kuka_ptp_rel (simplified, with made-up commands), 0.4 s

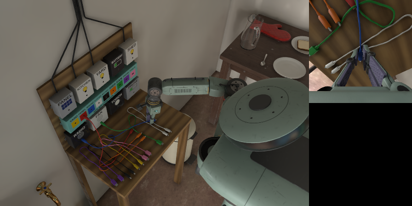R joints 81 101 -89 116 101 -81 158, 647 -151 29, 7 5 -100, 84 -54 3, 11. Torso joints 604. Base. Camera 81 568 1250, 39 -51 -77, -80 -60 0

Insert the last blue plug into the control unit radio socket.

PTP_REL {A1 0.35, A2 5.43, A3 8.62, A4 -3.65, A5 8.66, A6 -6.25, A7 -1.75}
GRIP(0.0)
SET_torso({t1 2.0})
